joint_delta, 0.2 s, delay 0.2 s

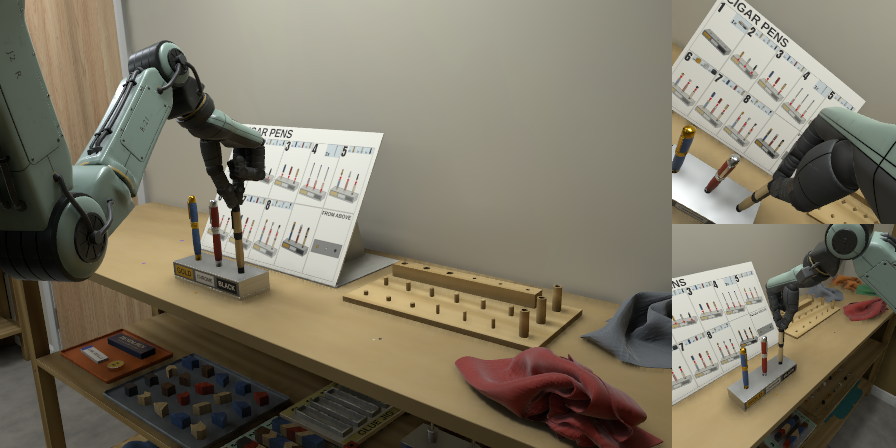R joints -51 9 119 -19 -91 24, 445 373 179, 5 2 -100, 94 35 5, 0, tips 19 48 149, 23 62 150, 8 53 82, -13 50 73. Torso joints 767. Camera 134 -702 414, 41 88 -26, 90 -43 -4

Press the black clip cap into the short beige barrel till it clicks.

R501495489501510503501t501511496i501490497m500501496r500501496
